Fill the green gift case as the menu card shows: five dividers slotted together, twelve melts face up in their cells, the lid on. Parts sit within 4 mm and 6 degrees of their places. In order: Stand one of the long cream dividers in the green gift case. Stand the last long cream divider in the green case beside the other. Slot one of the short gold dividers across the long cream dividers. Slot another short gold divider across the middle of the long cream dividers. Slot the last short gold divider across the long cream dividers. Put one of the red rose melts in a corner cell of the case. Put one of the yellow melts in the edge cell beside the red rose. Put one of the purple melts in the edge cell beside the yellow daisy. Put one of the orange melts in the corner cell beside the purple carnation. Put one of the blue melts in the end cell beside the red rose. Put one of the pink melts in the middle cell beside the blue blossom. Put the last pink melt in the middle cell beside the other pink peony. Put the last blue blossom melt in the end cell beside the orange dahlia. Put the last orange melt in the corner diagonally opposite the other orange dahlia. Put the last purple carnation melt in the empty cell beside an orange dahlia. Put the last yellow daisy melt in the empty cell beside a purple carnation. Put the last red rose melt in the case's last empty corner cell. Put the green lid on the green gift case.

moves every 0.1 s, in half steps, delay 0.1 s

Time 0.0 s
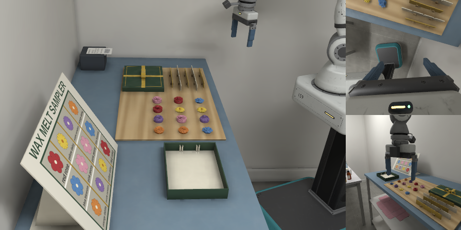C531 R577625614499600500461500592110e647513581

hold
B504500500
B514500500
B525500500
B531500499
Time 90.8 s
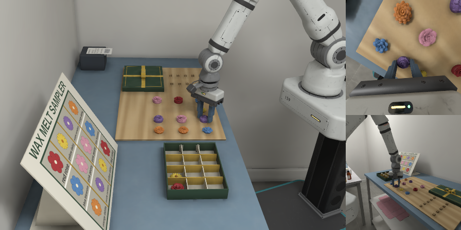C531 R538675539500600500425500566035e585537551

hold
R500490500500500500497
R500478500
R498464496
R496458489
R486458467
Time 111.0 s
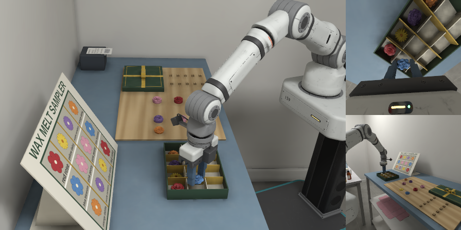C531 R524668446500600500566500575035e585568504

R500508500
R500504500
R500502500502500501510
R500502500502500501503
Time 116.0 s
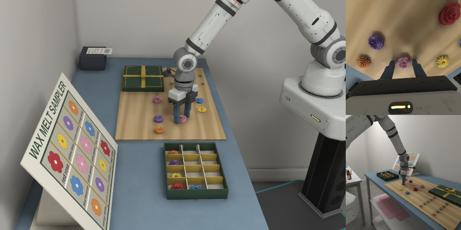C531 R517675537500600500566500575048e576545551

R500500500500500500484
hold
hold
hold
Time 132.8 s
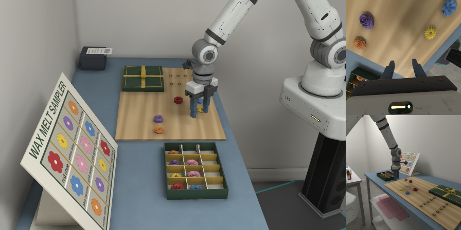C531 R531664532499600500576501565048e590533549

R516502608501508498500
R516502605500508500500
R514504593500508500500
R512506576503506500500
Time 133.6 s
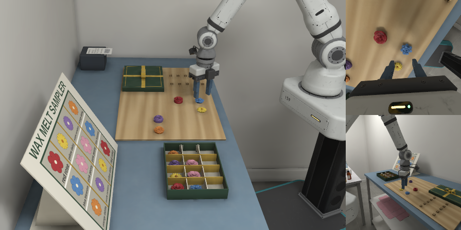C531 R536666568500600500583500556048e591531568

hold
R499502502
hold
R500502500
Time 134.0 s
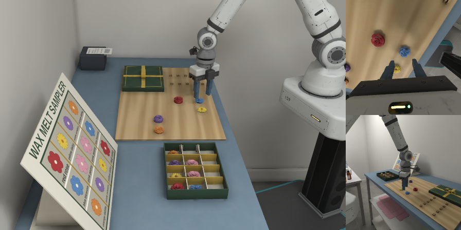C531 R537667570500600500583500555048e590531568

hold
hold
hold
R500498503500494500500
R499498507500488500500
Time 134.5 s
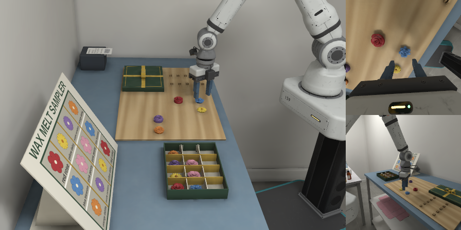C531 R537667570500600500583500555048e590531568

R498498512500480500500
R498500514500474500500
R500500513500474500500
R499500510500480500500
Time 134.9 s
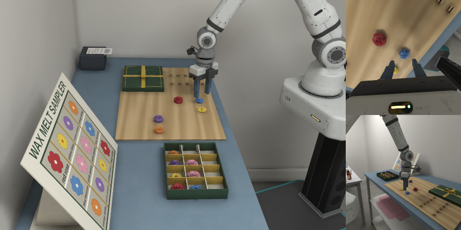C531 R536667572500600500575500567048e590531570

R499500507500488500500
R499500504500492500500
hold
hold
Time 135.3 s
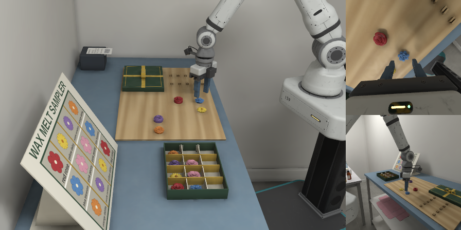C531 R536667573500600500567500574048e590532570

hold
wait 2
R499510504501498498500
R498520506
R497528503
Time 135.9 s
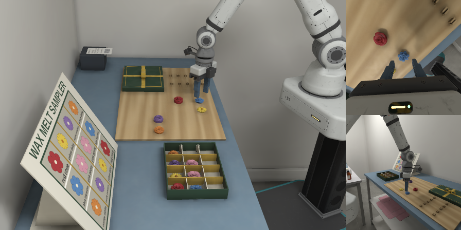C531 R536668574500600500566500575048e589532571

R499528502
R502524501
R500518500
R500512500
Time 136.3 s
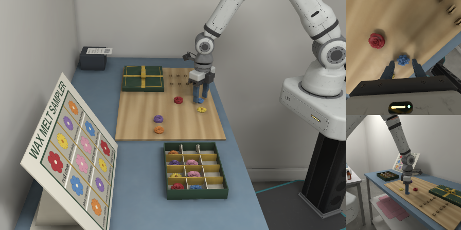C531 R536673574501600500566499575048e585535571

R500506500
R500502500
R500502500
R500502500500500500484
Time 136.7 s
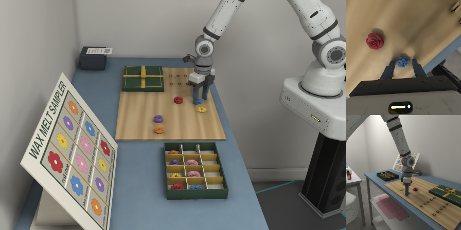C531 R536675574501600500566499575048e584537571

hold
hold
hold
hold
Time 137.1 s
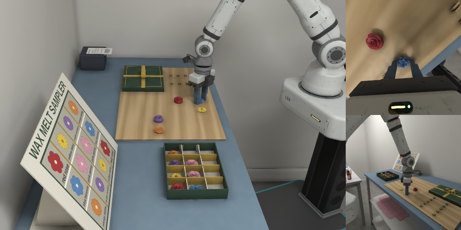C531 R536676574501600500566499575036e583537571

hold
R500488500500500500496
R500476500
R500464494
R500456484
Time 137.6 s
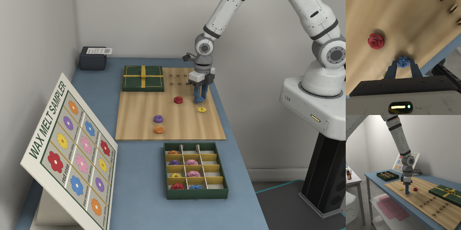C531 R536673574500600500566499575035e585535571

R494456461
R490462437
R486474415
R484486401
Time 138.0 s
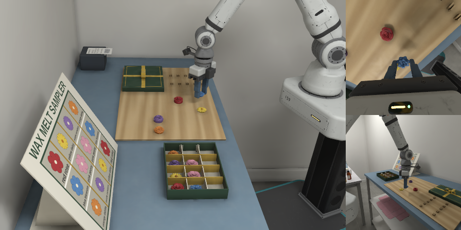C531 R535664566501600501566499575035e591531566

R486494396
R483498396499500502500
R483500396
R484500395
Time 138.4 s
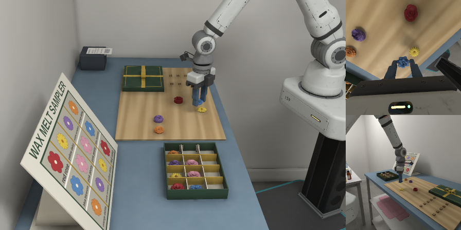C531 R532662544500600501566499575035e590532555

R484500395
R484500395
R481500395
R483500396
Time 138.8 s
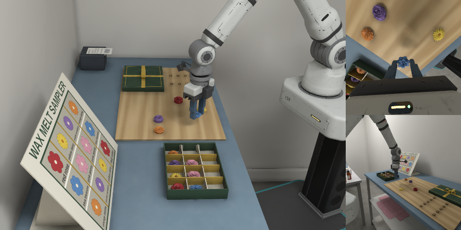C531 R528662521500600501566499575035e588536544

R483500396
R484502398
R487506410
R488506427
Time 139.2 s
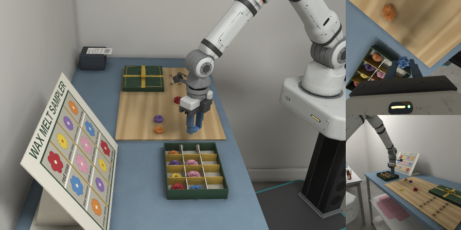C531 R525663499500600500566499575035e586542532

R491506448
R494508466
R497508482
R498506490
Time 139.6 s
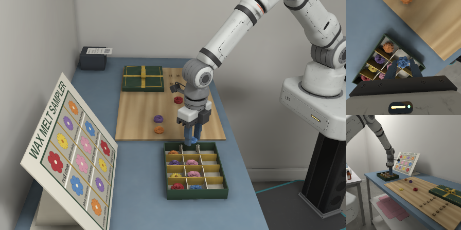C531 R523664486500600500566500575035e585547525

R500504494
hold
hold
hold
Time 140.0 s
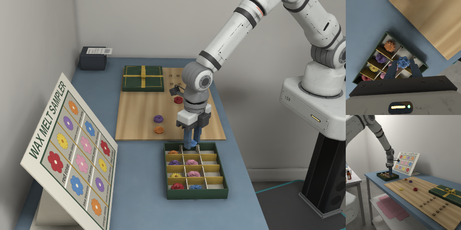C531 R523665485500600500566500575035e584549524

hold
R502506501
R500512503
R499514502
R498512499
R501510498
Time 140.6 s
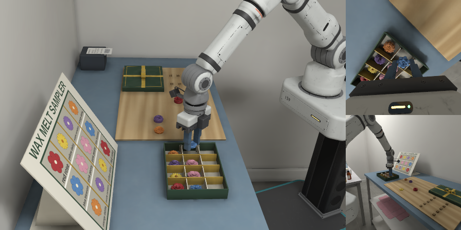C531 R523668485500600500566500575035e584550524

R500508500
R502506501
R500504500502500501510
R500500500502500501503
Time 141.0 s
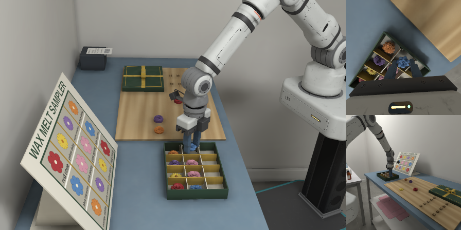C531 R523670485500600500566500575035e583551524

hold
hold
hold
hold
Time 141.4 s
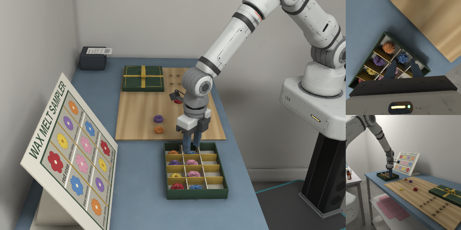C531 R523670485500600501566500575038e583551523

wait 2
R500492500
R500482503
R491476514
R480476527500500500510
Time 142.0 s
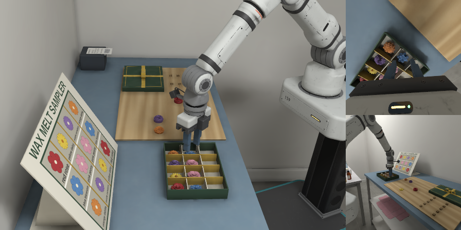C531 R523667485500600501566500575038e584550524

R467482543
R458488553
R449492564498502499500
R442496572
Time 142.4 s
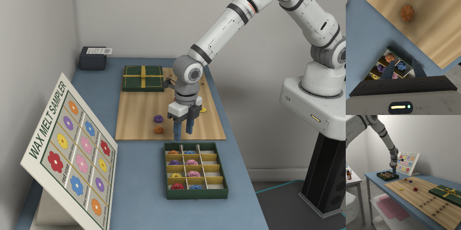C531 R515664495500600500566500575048e582549529

R441502576500500500500
R444502573
R451504564
R460508553
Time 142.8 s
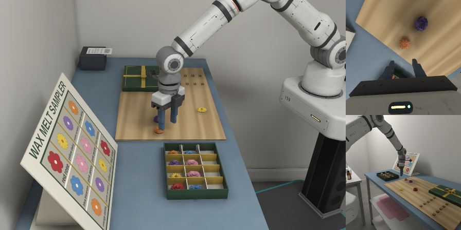C531 R502664511500600500566500575048e575552537

R472510536
R481510523
R490508515
R495506506
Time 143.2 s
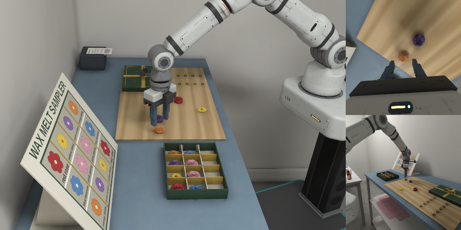C531 R496666518500600500566500575048e571556541

R499504502
hold
hold
R500500500
hold
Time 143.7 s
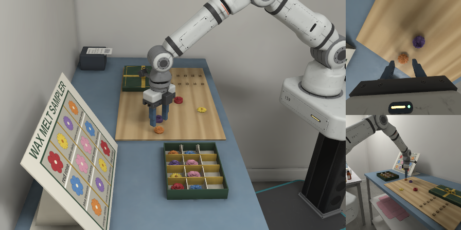C531 R496667518500600500566500575048e570556542

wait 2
R500510500
R500520500
R499526502
R499526502
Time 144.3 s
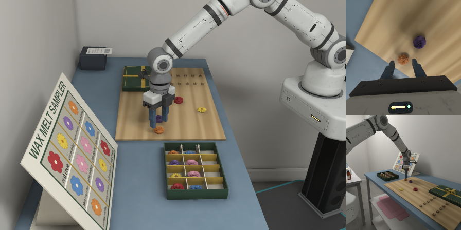C531 R496669518500600500566500575048e569558542

R500522500
R500518500
R500512500
R500506500
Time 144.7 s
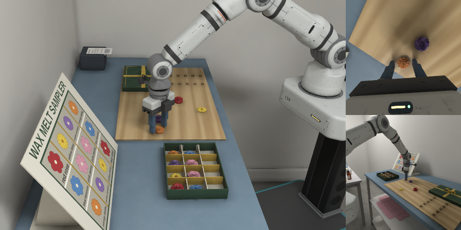C531 R496674518500600500566500575048e568560541

R500502500
R501502498500500500484
hold
hold
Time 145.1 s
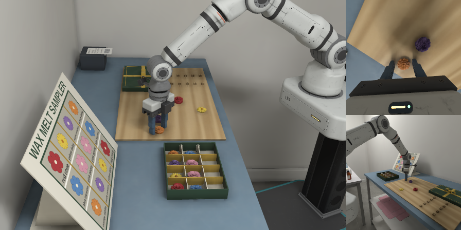C531 R496675518500600500566500575046e567561541

hold
hold
hold
R502488501500500500496
R500476500
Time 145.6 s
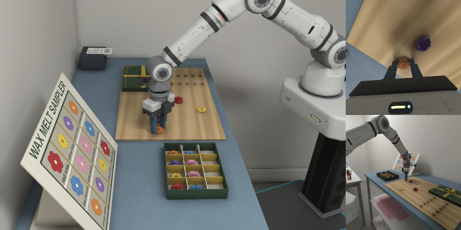C531 R496675518500600500566500575035e567561541

R504462495
R510454485
R522454461
R534462437
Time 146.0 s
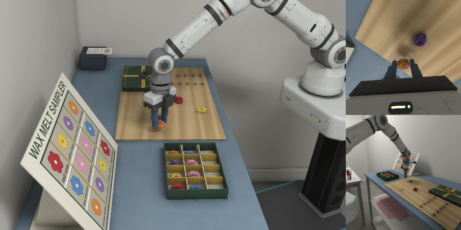C531 R497667516500600500566500575035e570557541

R544476420
R553488409
R554494405
R556498403
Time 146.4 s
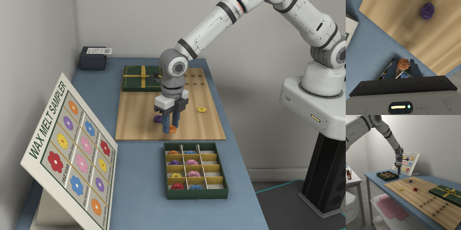C531 R508662498500600500566500575035e577552533

R556500403
R556498403
R556498403
R554500405
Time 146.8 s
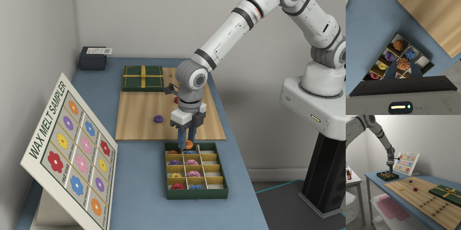C531 R520662477500600500566500575035e583551523

R554502405
R553502406
R547502417
R538506433
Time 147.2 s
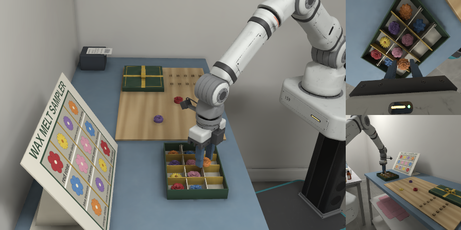C531 R532662457500600500566500575035e589554512

R527508452
R517508467
R510506482
R506506490
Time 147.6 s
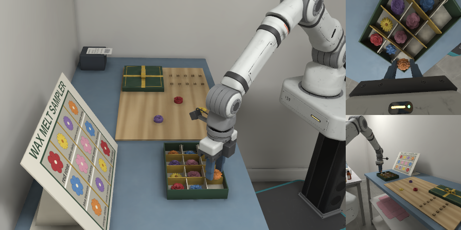C531 R537664447500600500566500575035e592557506

R504504495
hold
R500500500
hold
hold
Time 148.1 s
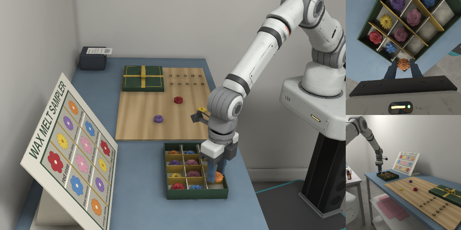C531 R538665446500600500566500575035e592558505

hold
R500506503
R500512503
R500516500
R500514500
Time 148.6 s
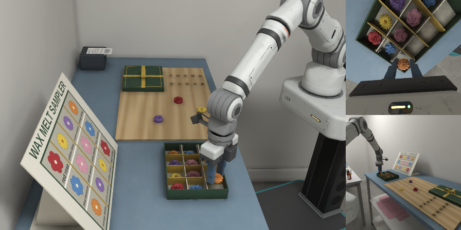C531 R538667447500600500566500575035e592558505

R500512500
R502508501
R502506501
R500504500499500502510
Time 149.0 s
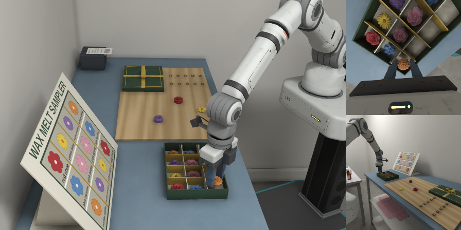C531 R538669447500600500566500575035e591560504

R500502500499500502503
R500500500500500500500
hold
hold
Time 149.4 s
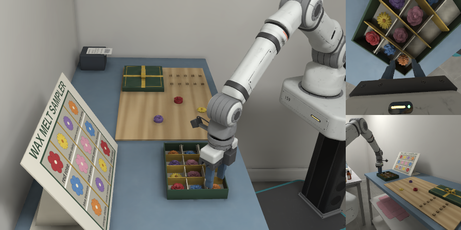C531 R538670447500600500566500575040e591560504

hold
hold
R500488500
R499478504
R493474520
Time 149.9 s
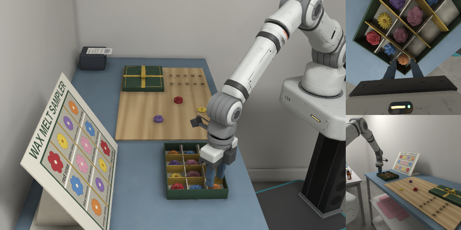C531 R538668447500600500566500575038e591559504

R483476538500500500510
R472482558
R465488575
R459492589
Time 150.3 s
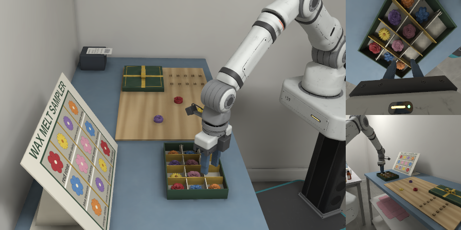C531 R533664456500600499566501575044e591555509

R456496599
R455500600
R455500600
R453500599
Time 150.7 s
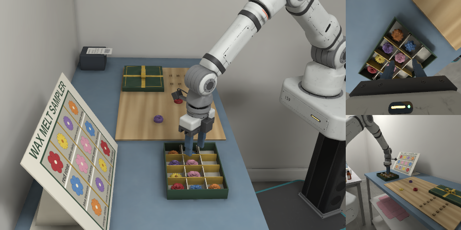C531 R523664477500600499566501575048e586550520

R453498602
R453500602
R455500600
R455500600
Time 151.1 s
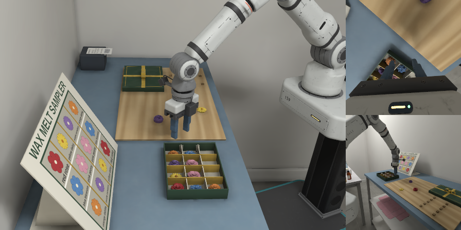C531 R513663499500600499566501575048e581549531

R452500601
R452502601
R454504598
R462504586
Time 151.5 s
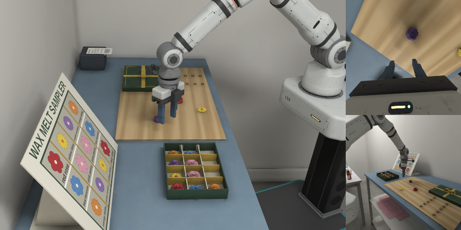C531 R502664521500600499566501575048e575550542

R469506571
R477508549
R484510531
R490508518
